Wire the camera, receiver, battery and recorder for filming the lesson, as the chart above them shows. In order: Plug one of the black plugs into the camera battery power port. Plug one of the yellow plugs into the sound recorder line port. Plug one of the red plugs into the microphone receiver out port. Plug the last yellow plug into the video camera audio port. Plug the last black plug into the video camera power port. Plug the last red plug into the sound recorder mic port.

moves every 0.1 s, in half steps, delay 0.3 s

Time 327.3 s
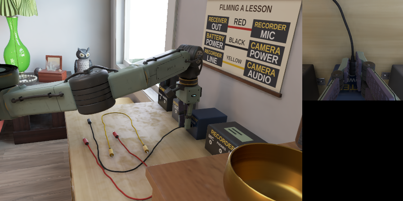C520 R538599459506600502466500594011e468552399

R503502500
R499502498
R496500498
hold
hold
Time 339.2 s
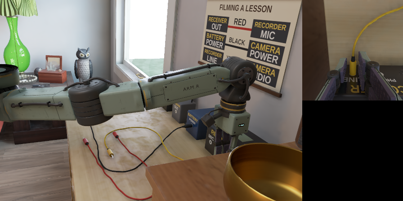C520 R558598404503600501465500594022e468558395

R488488497500496500500
R474478495500492500500
R456474496501484502500e467484450
R438474505501474502500e453484435
R424482516500466500520e448492429
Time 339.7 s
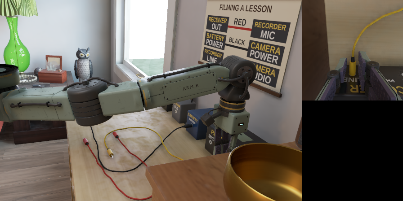C520 R557597404503600501464500593022e467557394

R413488531502458499500e445500429
R411494546503454500500e449506441
R407500556502452503500e457502455
R408504564502450503500e458484465
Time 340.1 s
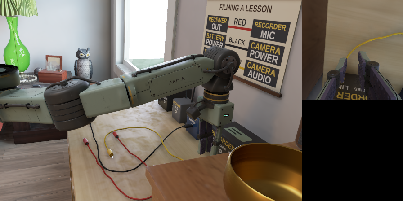C520 R544592405503600501447501585022e458555380

R409504565501452502500e464482472
R407504566501450502500e473496478
R410504567502450503500e482508483
R412506566502452503500e487510487
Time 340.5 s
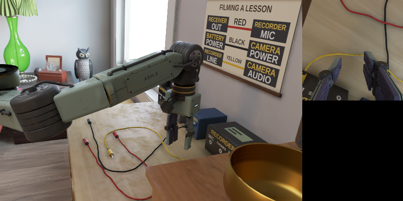C520 R527591414504600502424501565042e447553369

R410504567502450503500e494510492
R410504564502450503500e499512496
R414510561502450503500e504514499
R424514556502454503500e501496502
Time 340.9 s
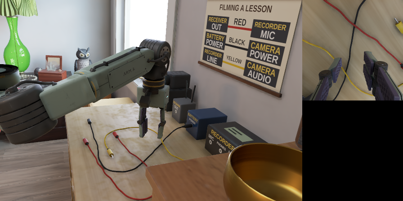C520 R504592430503600503404501529042e442554365

R435518550501456502500e498482504
R445520543501460502500e504492505
R462516529502472503500e508506504
R478510517501482502500
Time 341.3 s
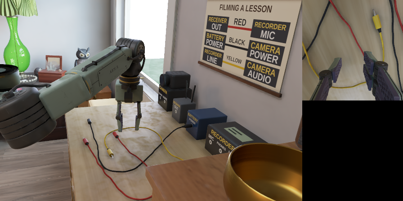C520 R486594443500600505400501493042e442554364

R489506509
R497502502501498502500
hold
hold
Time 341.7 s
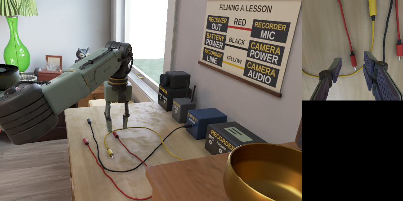C520 R477598450499600505404500471042e443554365

R501504502500496500481
R501512502500490500500
R503522500500484500500
R503528500500482500500
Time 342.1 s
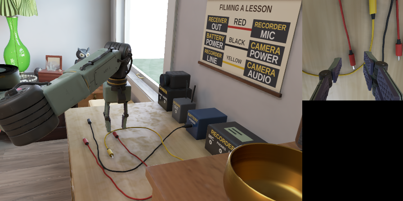C520 R476598450498600505405500470042e443554365

R501528502500486500500
R501526502502490499500
R500518500
R500510500
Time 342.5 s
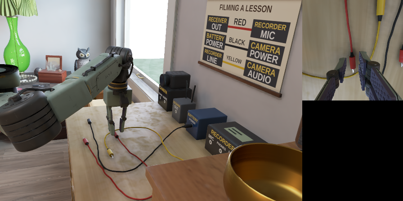C520 R477601450498600505408500462023e444558365

R500504500
hold
R500500500500500500477
hold
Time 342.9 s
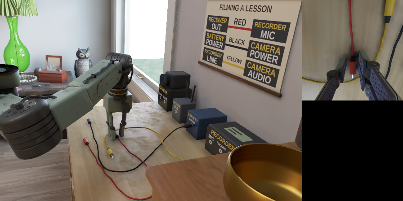C520 R477606450498600505410500456023e445561365

hold
hold
hold
hold
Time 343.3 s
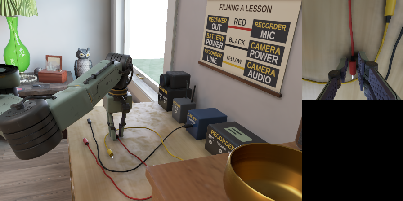C520 R477607450498600505410500456015e445561365

hold
hold
hold
hold
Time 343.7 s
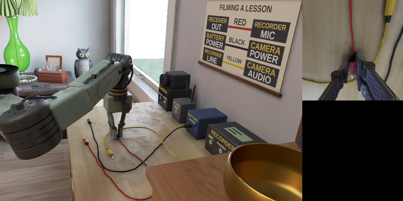C520 R477607450498600505410500456012e445561365

R502494503500502500500
R508484507500506500500e505482509
R515472513500512500500e509472515
R520464520500518500500
R530464525500526500500
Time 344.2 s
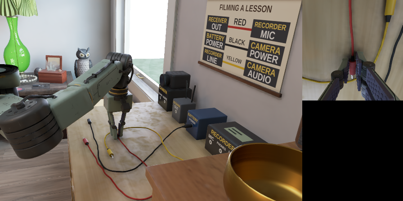C520 R477606451498600505410500457012e445561365

R536470530500536500500
R541482537500546500500e524464537
R543492540502552499500e522466539
R543496540502554499500e523472540
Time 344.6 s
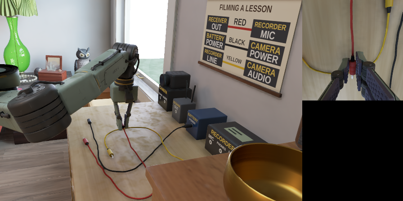C520 R481599455498600505405500469012e448555369

R545498541502556499500e523476540
R546498540502556499500e525482542
R545498539502556499500e535508542
R546498540502558499500e536512543
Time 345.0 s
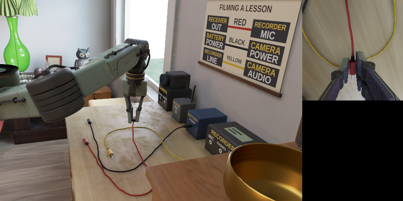C520 R491596463500600506400500507012e453548378

R545500541500556497500e527492548
R543500540499554498500e521480550
R545498539502554499500e525496549
R545502539502552499500e531518547
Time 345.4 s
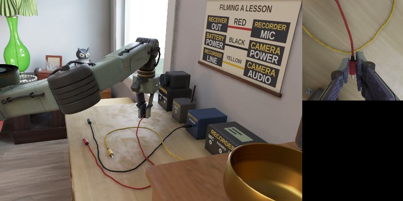C520 R502596473503600506415499553012e460547388

R542506538500550497500e528514549
R538510536500544497500
R532510528500534497500
R523508520502524499500
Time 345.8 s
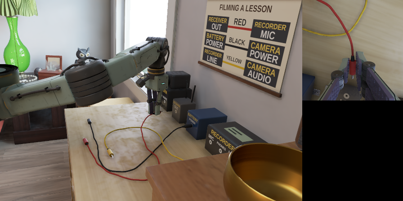C520 R512596482505600504443499582012e466547399

R514506515500516500500
R508504507
hold
hold
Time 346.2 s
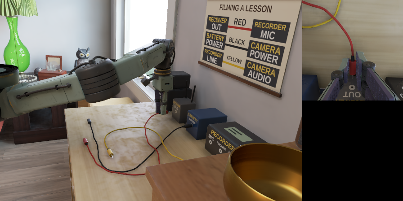C520 R518598488507600503464500593012e470548407

hold
R503498500
R507498502
R510500503
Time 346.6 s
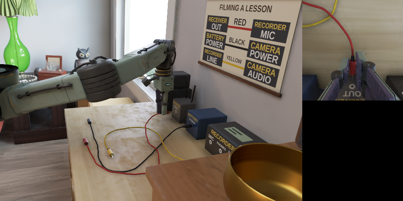C520 R519598488507600502465500594012e470548409

R510500503
R511500504
R511500504
R511500501
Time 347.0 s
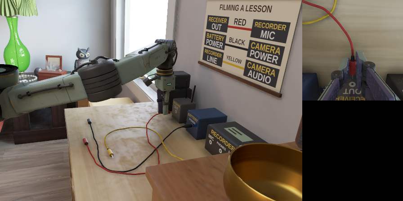C520 R520598489507600503465500594012e471548410

R511500501
R511500504
R509500505
R511500504
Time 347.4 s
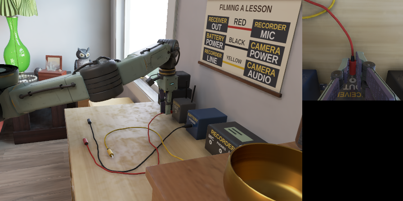C520 R522598489507600502465500594012e471549411

R512500503e499496506
R512500503e500494507
R512500503
R514500505
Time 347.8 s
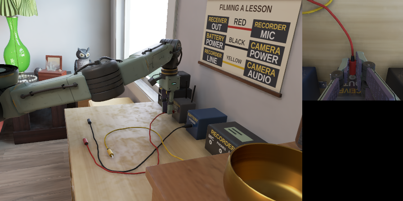C520 R525598490506600502465500594012e472549414

R514500505
R516500505
hold
R510500503
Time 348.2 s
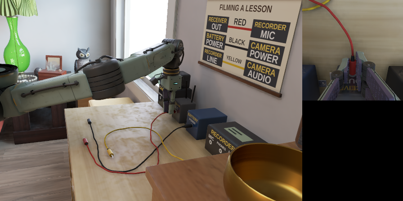C520 R526598491505600502465500594012e472549415

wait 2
R503500500
R499500498
R498500497
hold
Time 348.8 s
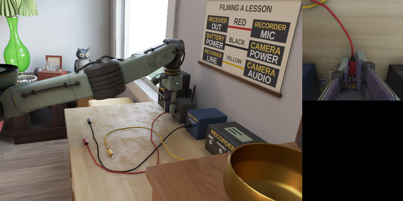C520 R527598491505600502465500594012e473549416

hold
R499500498500500500510
R500500500
hold
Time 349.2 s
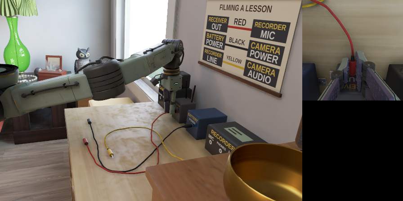C520 R527598491507600503465500594012e473549415

hold
hold
hold
hold
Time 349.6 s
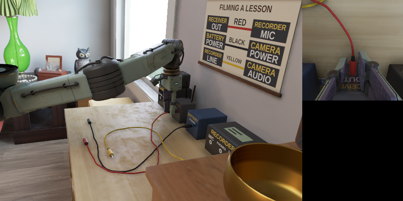C520 R527598491507600503465500594021e472549415

R495494496500502500500
R488488494500504500500
R475478487500510500500
R465474477500516500500e481474469
R455474459500528500500e473468452
R446478443500538503520e471482436
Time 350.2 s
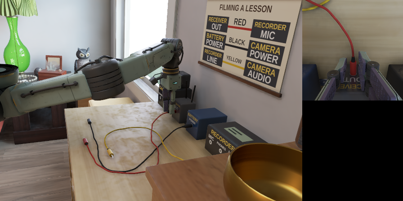C520 R525597490507600503467500594022e472548414

R441486430500546503500e465490426
R439496421500554503500e459492421
R439502418500558503500e461510419
R439504418500558503500e456514420
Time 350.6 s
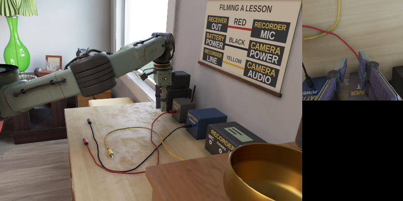C520 R517592484508600502482500598022e467543403

R440506415500558503500e444498424
R439504414500560503500e433488426
R437504415500560503500e426486431
R439506418500558503500e424488437
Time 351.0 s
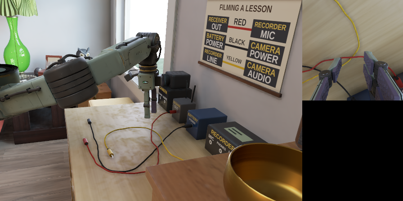C520 R504591467507600499522499597042e457544386

R442508421500558503500e432510438
R444512424501558504500e439528441
R452518431501556504500
R456520440501554502500
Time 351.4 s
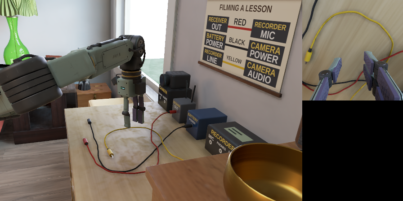C520 R489593446506600496567499574042e441541370

R467518454500542500500
R478514469498530501500
R489508483500516503500
hold
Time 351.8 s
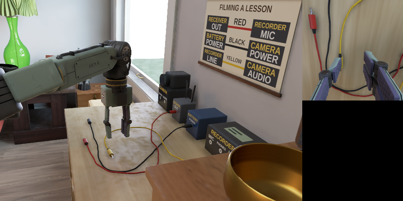C520 R478596431503600496592499540042e427545358

hold
hold
R498506501500494500481
R497514500500488500500
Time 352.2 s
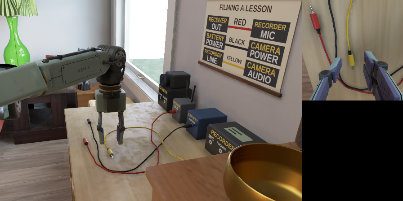C520 R475598426501600496596500527042e422545356

R496522498497482500500
R496528498497478500500
R496528498500482500500
R496526498500490500500
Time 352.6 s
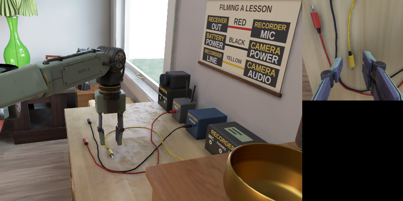C520 R475599426501600495595500531034e422546355

R499518498500496500500
R500510500
hold
R500502500
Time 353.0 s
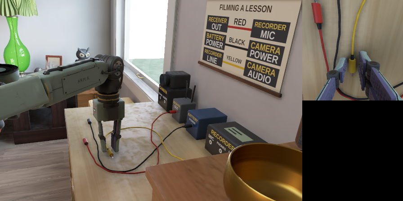C520 R474605426502600494591500542023e422550354

R500500500500500500477
hold
hold
hold
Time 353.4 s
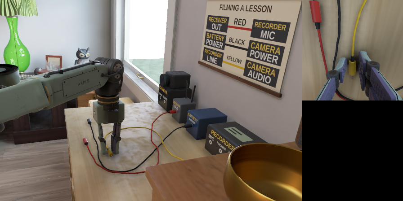C520 R474607426502600495590500543023e422551354

hold
hold
hold
hold
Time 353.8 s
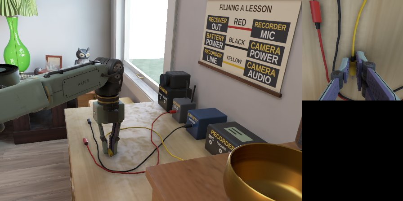C520 R474607426502600495590500543012e422551354

R502494503502498499500
R505484509500494497500
R507472520500490497500e510484510
R510462530502486496500e515480513
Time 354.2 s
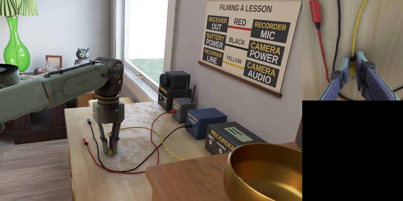C520 R474607426502600495590500543012e422551354

R517458545505478494500e529488518
R524462560505472491500e543492523
R531472577509464488500e554498531
R537478590511460489500
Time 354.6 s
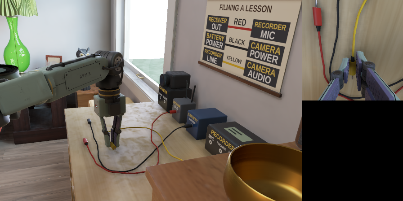C520 R475601430505600496587498550012e425548356

R537482598511456489500
R537484600513454487500
R537488600516456488500e561520544
R536492599515456491500e558522546
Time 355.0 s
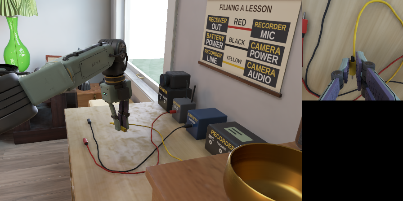C520 R481595443511599502574490567012e436548363

R536500599517456492500e558530549
R537506600517456492500
R537510598518456494500
R537512600519454495500
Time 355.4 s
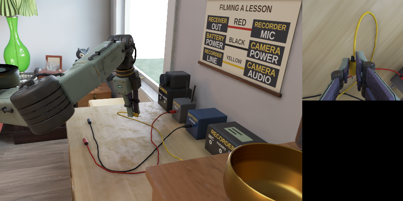C520 R489591468516597518542477587012e451552373

R537514598518456497500e549546561
R535514592516458498500e544536567
R535516584516460498500e538542562
R532518571516464501500e530544555
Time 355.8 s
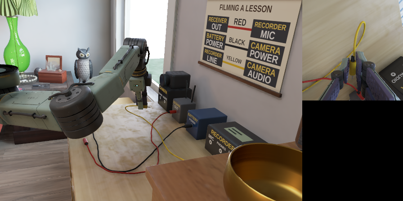C520 R497593490510593535510464593012e464561386

R529518554514470502500e525538552
R525518539511476501500e517528542
R518512524507484500500
R511506514504490499500
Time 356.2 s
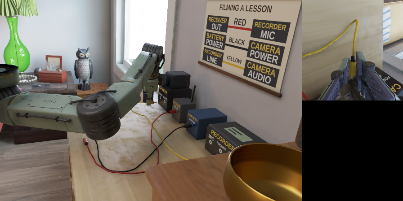C520 R505596508497588547482454587012e472569401

R506502505503494500500
R504502502500498500500
hold
hold
